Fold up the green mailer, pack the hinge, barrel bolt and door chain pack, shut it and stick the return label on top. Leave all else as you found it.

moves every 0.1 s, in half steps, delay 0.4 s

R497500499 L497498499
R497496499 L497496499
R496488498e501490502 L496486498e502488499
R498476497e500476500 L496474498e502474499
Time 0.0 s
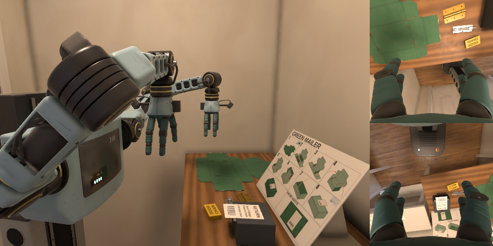C511 R482543401500600500521500598112t519434631i519566631m481566631r481434631e466502327 L528554487500600500479500402112t519566631i519434631m481434631r481566631e460516518

R498462497e500460500 L496460498e502460499
R496450498e501452502 L496448498e502450499
R497438499e499446503 L499438498e502442496
R497436499e501446504 L499436498e502442496
R497440499e499448503 L499440498e501444497
R498446497e501450502 L497446499e502448499
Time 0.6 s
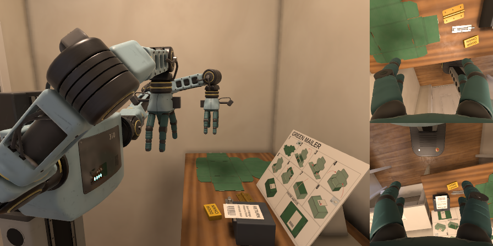C511 R482539401500600500521500598112t519434631i519566631m481566631r481434631e466497327 L528549487500600500479500402112t519566631i519434631m481434631r481566631e460510518

R498448497e501450502 L497446499e500448500
R498450497e500450500 L496450498e500450500
R497452499e501450502 L496452498e500450500
R497450499e501450502 L496450498e500450500
R497448499e501450502 L497446499e502448499
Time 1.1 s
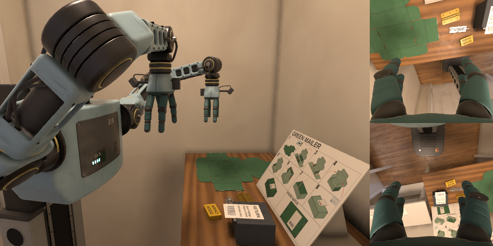C511 R482526401500600500521500598112t519434631i519566631m481566631r481434631e466485328 L528536487500600500479500402112t519566631i519434631m481434631r481566631e460498518

R496448498e503450501 L497448499e502450499
R496450498e502450499 L498448497e503450501
R496448498e500448500 L498446497e502448499
R498448497e501450502 L496448498e502448499
R498448497e501450502 L497448499e500448500
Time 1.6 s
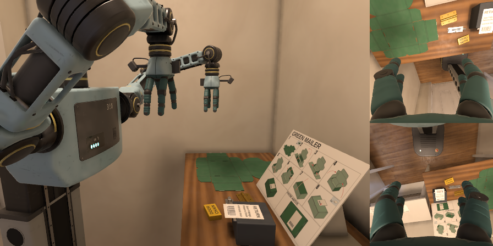C511 R482515401500600500521500598112t519434631i519566631m481566631r481434631e466474328 L528525487500600500479500402112t519566631i519434631m481434631r481566631e460487518

R497448499e501450502 L497448499e500448500
R497450499e501450502 L497448499e502448499
R497452499e501450502 L496452498e501450502
R496460498e503452498 L496460498e502454503
R496472498e503464498 L496470498e502466503
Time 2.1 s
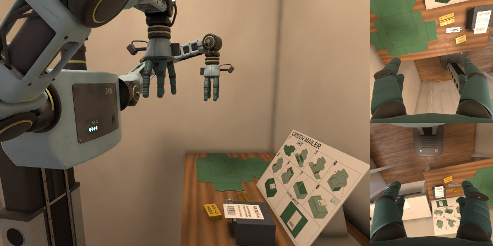C511 R482504401500600500521500598112t519434631i519566631m481566631r481434631e466463327 L528515487500600500479500402112t519566631i519434631m481434631r481566631e460476518

hold
hold
hold
hold
L497500495
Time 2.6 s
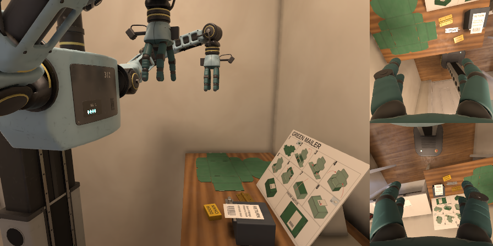C511 R482496401500600500521500598112t519434631i519566631m481566631r481434631e466455327 L528506487500600500479500402112t519566631i519434631m481434631r481566631e460468518

L498508487491496501500
L502524470477488501500
L507544450460476505500
R499498498 L511560426443464509500e508554519
L511566401425450516500e505568523
L512562377408436527500
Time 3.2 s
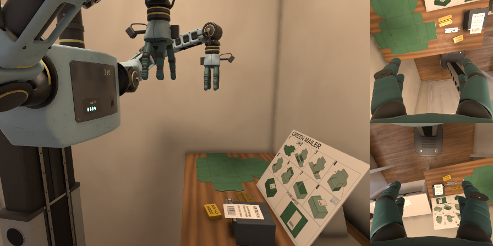C511 R482495401500600500521500598112t519434631i519566631m481566631r481434631e466454327 L528507486499600497480497402112t519566631i519434631m481434631r481566631e461469519

L516550357393420545500
L525532349379408568500
Re501502502 L537512353367398596500e498646508
L554498371358394625500e491664497
L573498397351396656500e487678480
